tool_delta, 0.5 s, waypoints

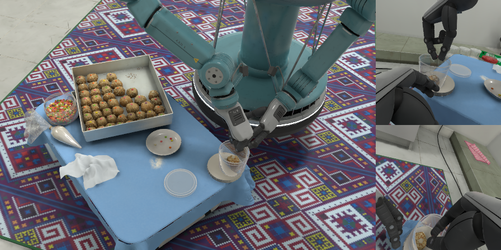R 136 755 668, -4 97 23, 50 21 -84, 0, tips 15 39 124, 16 57 125, 7 44 71. L 169 813 767, -77 63 10, 12 -1 99, 92, tips 15 6 125, 21 -101 125, 4 -100 125. Camera 851, 1 72 70, 100 -2 0

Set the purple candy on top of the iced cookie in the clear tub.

R500504516502501500500t500501500i500499499m500500500 L500500500500500500499t500500500i500501500m500500500
